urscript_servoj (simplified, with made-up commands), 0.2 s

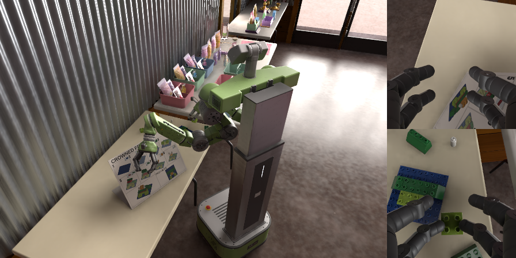R joints -30 -30 81 68 35 -108 124, 490 45 113, 42 25 -87, 52 -86 0, 44, tips 18 -30 147, 18 30 147, -18 17 145, -18 -17 145. L joints 70 -37 95 74 90 138 -97, 74 606 233, -45 46 -77, 71 71 0, 43, tips 18 30 146, 18 -30 147, -18 -30 147, -18 30 147. Torso joints 598. Base. Camera -924 959 1279, 67 -43 -60, -54 -84 1
right: servoj([-0.5305, -0.5305, 1.4146, 1.1812, 0.6129, -1.8931, 2.1649])
right: rq_move(166)
right: set_thumb([0.018, -0.030, 0.147])
right: set_index([0.018, 0.030, 0.147])
right: set_middle([-0.018, 0.017, 0.145])
right: set_ring([-0.018, -0.017, 0.145])
left: servoj([1.2227, -0.6481, 1.6607, 1.2840, 1.5767, 2.4017, -1.6889])
left: rq_move(167)
left: set_thumb([0.018, 0.030, 0.146])
left: set_index([0.018, -0.030, 0.147])
left: set_middle([-0.018, -0.030, 0.147])
left: set_ring([-0.018, 0.030, 0.147])
set_torso([0.598])
set_base([0.000, 0.000, 0.0000])

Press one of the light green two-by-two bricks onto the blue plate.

right: servoj([-0.6231, -0.5492, 1.3957, 1.1808, 0.4965, -1.8491, 2.3253])
right: set_middle([-0.018, 0.003, 0.139])
right: set_ring([-0.018, -0.003, 0.138])
left: servoj([1.2230, -0.6480, 1.6599, 1.2845, 1.5776, 2.4012, -1.6885])
left: set_index([0.018, -0.030, 0.146])
left: set_middle([-0.018, -0.030, 0.146])
left: set_ring([-0.018, 0.030, 0.146])
set_base([0.000, 0.000, -0.0003])
